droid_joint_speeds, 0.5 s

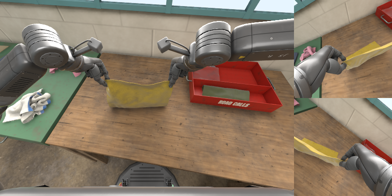R joints 119 42 -110 125 -103 65 -88, 411 -91 1015, -15 19 -97, 99 -1 -15, 0, tips 14 41 125, 17 53 126, 6 45 63, -10 43 56, -22 42 51. L joints 63 51 -45 127 66 -95 67, 413 166 1011, -15 -23 -96, -99 1 16, 0, tips 16 -43 122, 23 -51 124, 6 -45 63, -10 -43 56, -22 -42 51. Torso joints 289. Base. Head 0 52. Camera 88 1 1369, 58 0 -81, 0 -100 0

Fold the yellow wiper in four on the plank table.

[-0.11, -0.03, -0.04, -0.06, -0.04, -0.05, -0.02, 0.99, 0.000, 0.000, 0.000, 0.000, 0.000, 0.000, 0.000, 0.000, 0.000, 0.000, 0.000, 0.000, 0.000, 0.000, 0.000, -0.02, -0.06, -0.11, -0.06, -0.09, -0.04, -0.04, 1.00, 0.000, 0.000, 0.000, 0.000, 0.000, 0.000, 0.000, 0.000, 0.000, 0.000, 0.000, 0.000, 0.000, 0.000, 0.000, 0.000, 0.000, 0.000, 0.000, 0.00, 0.00]
